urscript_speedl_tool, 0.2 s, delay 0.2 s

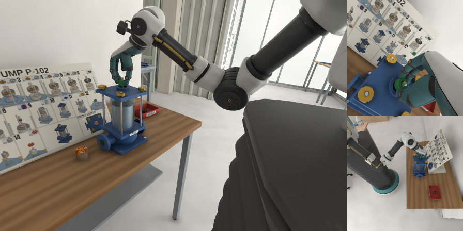R -163 184 658, 2 100 -2, -87 3 50, 18, tips 15 29 124, 24 62 125, 6 61 125, -10 43 56, -22 42 51. Base. Camera 435, 4 42 91, 99 -10 0

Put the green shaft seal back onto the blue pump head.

speedl(in_tool([0.001, -0.005, 0.019, -0.02, 0.01, 0.37]), a=5)
rq_move(247)
set_thumb([0.000, 0.000, 0.000])
set_index([0.000, 0.000, 0.000])
set_middle([0.000, 0.000, 0.000])
set_ring([0.000, 0.000, 0.000])
set_little([0.000, 0.000, 0.000])
set_base([0.000, 0.000, 0.00])
